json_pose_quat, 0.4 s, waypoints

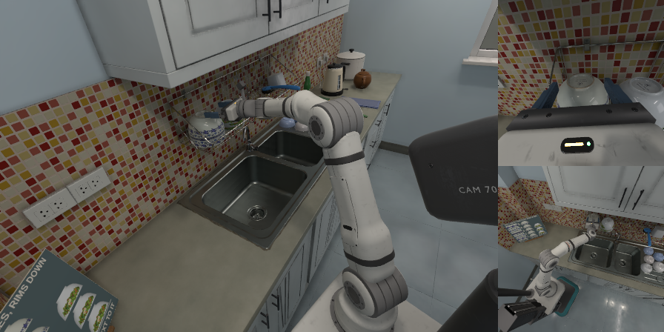R 802 -105 1227, 92 35 -15, 36 -93 0, 90. Base. Camera -4 398 1630, 63 -50 -59, -67 -74 -8
{"arm": {"position": [0.802, -0.105, 1.227], "rotation": [0.118, -0.745, -0.138, -0.642], "gripper": 0.090}, "base": [0.000, 0.000, 0.000]}

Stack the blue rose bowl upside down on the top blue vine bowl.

{"arm": {"position": [0.719, -0.137, 1.247], "rotation": [0.119, -0.745, -0.138, -0.641]}}
